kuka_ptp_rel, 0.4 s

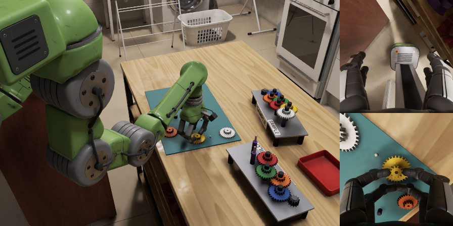R joints 9 -11 60 57 129 136 -47, 498 -263 10, -1 -1 -100, -98 22 1, 21, tips 18 -18 131, 18 19 130, -18 6 130, -18 -5 130. L joints -12 -51 89 80 105 165 -153, 363 138 106, 0 0 -100, 0 -100 0, 126, tips 18 74 147, 18 -74 147, -18 -74 147, -18 74 147. Torso joints 734. Base. Camera -285 -589 762, 70 37 -61, 44 -90 -4

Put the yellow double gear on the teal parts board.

R: PTP_REL {A1 0.08, A2 0.23, A3 -0.25, A4 -0.17, A5 0.23, A6 -0.32, A7 0.14}
R: GRIP(26.9)
R: SET_thumb({thumb_x 0.0, thumb_y -9.6, thumb_z 3.1})
R: SET_index({index_x 0.0, index_y 12.8, index_z 4.6})
R: SET_middle({middle_x 0.0, middle_y 11.6, middle_z 5.3})
R: SET_ring({ring_x 0.0, ring_y -11.6, ring_z 5.3})
L: PTP_REL {A1 -0.03, A2 0.09, A3 0.02, A4 -0.12, A5 -0.02, A6 0.01, A7 0.01}
